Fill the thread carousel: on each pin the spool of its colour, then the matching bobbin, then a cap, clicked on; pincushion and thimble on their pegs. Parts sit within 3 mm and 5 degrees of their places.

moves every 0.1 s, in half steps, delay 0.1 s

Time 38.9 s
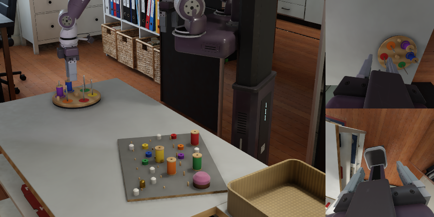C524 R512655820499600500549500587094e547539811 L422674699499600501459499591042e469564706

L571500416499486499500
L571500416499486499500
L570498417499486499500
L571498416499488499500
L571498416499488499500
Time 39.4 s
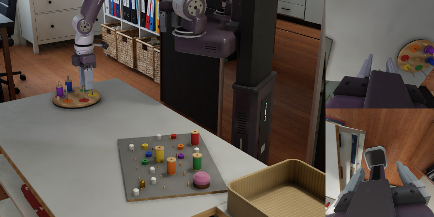C524 R512655820499600500549500587094e547539811 L440674676499600500447499585042e479560692

L570498417500486500500
L570500417500486500500
L571500419499486499500
L571500419499486499500
L570500417499488499500
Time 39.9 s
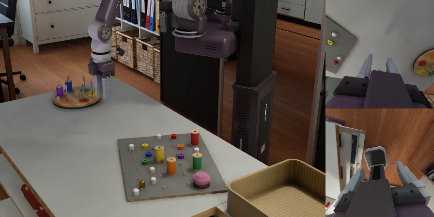C524 R512655820499600500549500587094e547539811 L459674654498600501437498578042e490559678

L571500416499488499500
L571498416499486499500
L570498417499486499500
L570500417499486499500
L570500417499486499500
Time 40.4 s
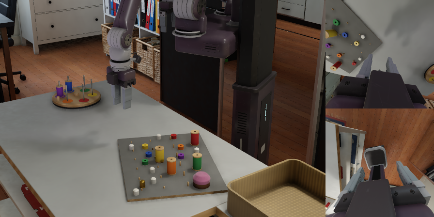C524 R513655820499600500549500587094e547539811 L477674631499600501428498569042e501562665

L571500416499488499500
L570502417499488499500
L567506417499486499500
L565516419499486499500
L564530423499488499500
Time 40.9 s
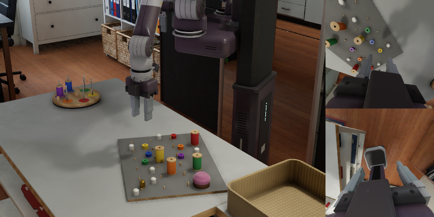C524 R513655820499600500549500587094e547539811 L495675608499600501420499560042e512571653

L553548437499490499500
L540560455499492499500
L523554475
L508538491
L503518500
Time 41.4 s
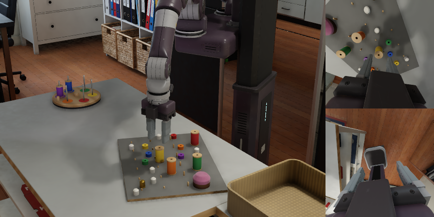C524 R513655820499600500549500587094e547539811 L505688595499600501416499554042e517586646

hold
hold
hold
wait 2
L499498501
L497498503
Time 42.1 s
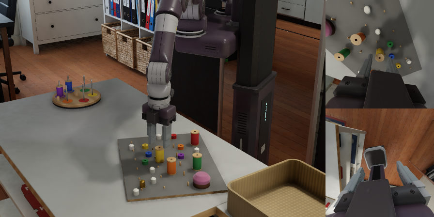C524 R513655820499600500549500587094e547539811 L506689595500600500416499554042e517587646

hold
hold
hold
L501512501
L503526503
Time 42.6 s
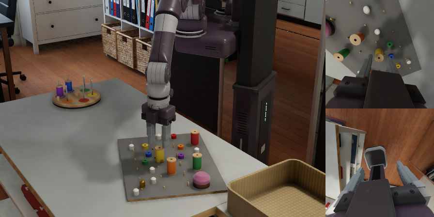C524 R513655820499600500549500587094e547539811 L505691595500600500416499554042e517588645

L503532503
L502534504
L501526501
L501516501
L500508503
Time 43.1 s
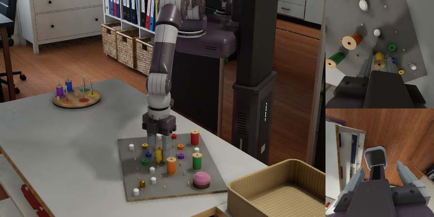C524 R513655820499600500549500587094e547539811 L506698595500600501416499554042e517594644

L500502503
hold
L500496500500500500460
L501496501500500500460
L500498503499500499460
L500498503499500499490
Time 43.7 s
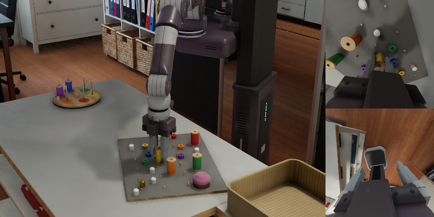C524 R513655820499600500549500587094e547539811 L506699595500600500416500554026e516594644

L500498503500500500490
L500498503500500500490
hold
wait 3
L500476503
L496454510
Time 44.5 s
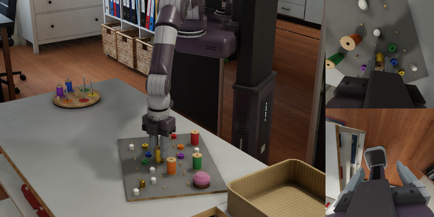C524 R513655820499600500549500587094e547539811 L506699595500600500416500554026e516592644

L483444536501506501500
L467446565501510501500
L456460585500514500500
L451478596500516500500
L448486599501516501500
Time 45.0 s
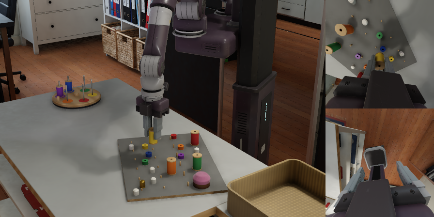C524 R513655820499600500549500587094e547539811 L498686610500600499421501561026e510574654

L449488598501516501500
L449488598501516501500
L449488598501516501500
L448488599503516500500
L448488599503516500500
